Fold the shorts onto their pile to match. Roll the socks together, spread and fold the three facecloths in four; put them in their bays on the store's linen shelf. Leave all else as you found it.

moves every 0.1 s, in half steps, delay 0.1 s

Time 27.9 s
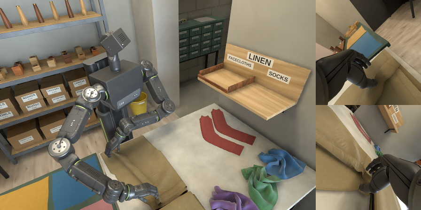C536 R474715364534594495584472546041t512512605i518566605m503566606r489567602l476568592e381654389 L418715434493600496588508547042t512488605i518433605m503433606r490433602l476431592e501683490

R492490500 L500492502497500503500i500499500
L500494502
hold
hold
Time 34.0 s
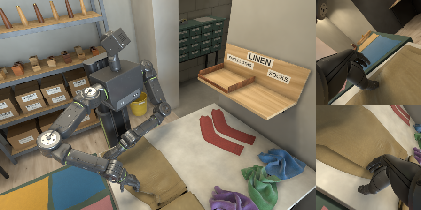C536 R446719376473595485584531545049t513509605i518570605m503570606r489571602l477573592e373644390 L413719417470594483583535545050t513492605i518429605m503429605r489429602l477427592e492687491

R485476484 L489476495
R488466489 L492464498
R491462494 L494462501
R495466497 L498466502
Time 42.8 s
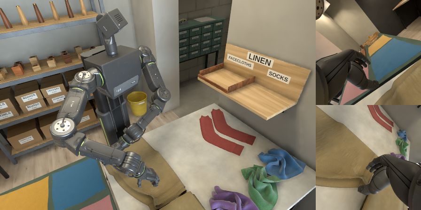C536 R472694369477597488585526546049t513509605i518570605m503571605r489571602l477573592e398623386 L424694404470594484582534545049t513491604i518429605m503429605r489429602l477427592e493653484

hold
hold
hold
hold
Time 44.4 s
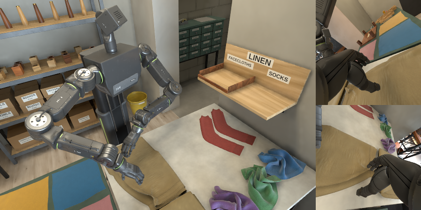C536 R453696377484599499599516499065t513501605i518578606m503578605r489578602l477577591e372618391 L449696418489598483553520582064t513499604i518422606m503422605r489422602l477423591e513658504

R460508532500538492500 L558510527507458495500t500502500l499497499
R462510533499536494500t500499500m500501500r500502500 L558512527509460496500t500502500i500499500m500498500r500498500l499496499
R464512535497534493500m500501500l500502499 L556514525509460498500i500499500
R463514537497534493500t500498500i500501500m500502500 L556516525509460498500t500502500i500498500
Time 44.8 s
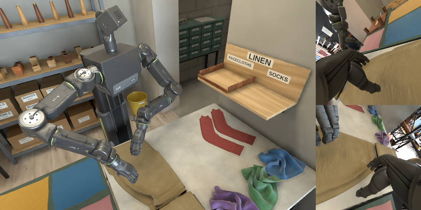C536 R447697381488599502597512479067t512499605i518579606m503579605r489580602l476580590e364616394 L459697422494599486533515593068t513501604i518421606m503420605r489420602l477421590e514662511

R465516537497534493500t500499500m500501500 L555518522508460500500t500501500l500498499
R465520539497534493500t500499500i500502500m500501500r500501500l500502499 L553520522508460500500t500501500m500499500r500499500l500497499
R467522540497532493500m500501500 L553522522508458500500
R467524540497534495500t500499500r500502500l500503499 L551524521509458498500t500501500i500499500m500498500r500498500
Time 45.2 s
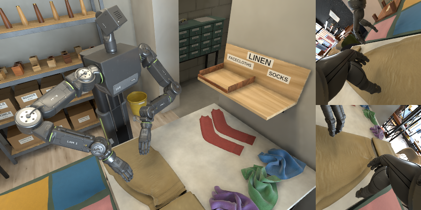C536 R442701387492600502592508461071t512498605i518581606m503581605r489581602l477580590e360615396 L467701426496599490511510599071t512503604i518419606m503419605r489419602l477418589e513665517

R469526540497534495500m500501500 L549526519509458498500
R470528543497534493500t500498500i500501500m500502500l500503499 L547528519509460498500t500501500i500499500l500499499
R472530543497534493500t500499500 L548530517508460500500
R474530545497534493500t500499500i500501500r500501500 L546532516508460500500t500501500i500499500m500499500r501499500
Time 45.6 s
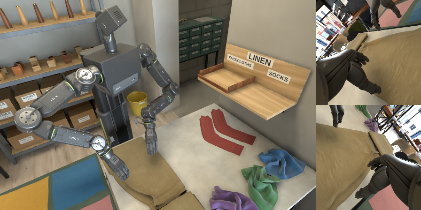C536 R437705393495600502583505444074t512496605i518583606m503583605r489583602l477583589e358617397 L475705429499600494489506599073t512504604i518418606m503418605r489418602l477418588e511668521

R476532546497534493500 L544534516508458500500l500500501e486512509
R478532546497532493500t500499500i499501500m500501500l499502499 L542532513509460498500t500501500i500499500r500498500
R481528539497528495500 L534528512507466497500r500499500
R485522531497522495500 L525522508504474499500l500499500
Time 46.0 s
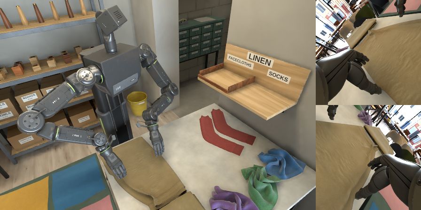C536 R433711400499600501572501430076t512495605i517584606m503584605r489583602l477583589e359620397 L482711431500600499467501594076t512505604i518416605m503417605r490416602l477418589e508670522

L515512505502484498500
R495506511
hold
L500500502
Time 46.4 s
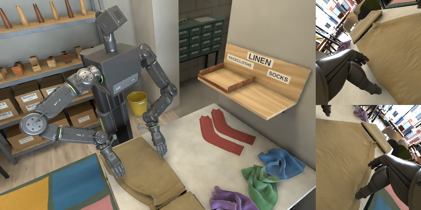C536 R432712402500600500568500426076t512495605i517584606m503584605r489583602l476583588e360622397 L484712431500600500461500592076t512505604i518416605m503417605r490416602l476417588e507671522

hold
hold
R498508502502500498500 L498508502500494500500
R496518501505500495500 L494520499500490500500
R494534499508500492500 L493534496500482500500
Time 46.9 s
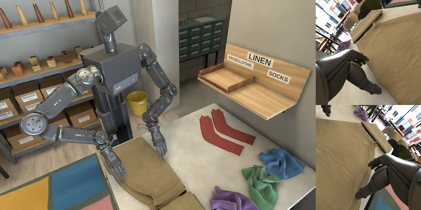C536 R432714402501600501568500426076t512495605i517584606m503584605r489583602l476583588e360623397 L484714431500600500458500591076t512505604i518416605m503417605r490416602l476417588e506671522

R494542499508500490500 L489542494500478500500
R494540499508500490500 L491538494500478500500
R494530499508500493500 L491530496500482500500
R496518501 L496518499
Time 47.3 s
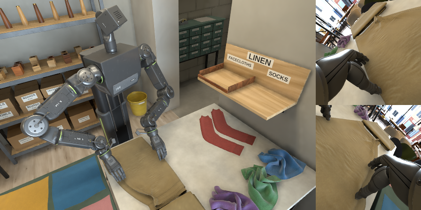C536 R431720402506600506568500426076t512495605i517584606m503584605r489583602l476583588e361625398 L483720429500600501448500586076t512505604i518416605m503417605r490416602l476417588e500674520

R498508502502500498500
L500504502
hold
hold
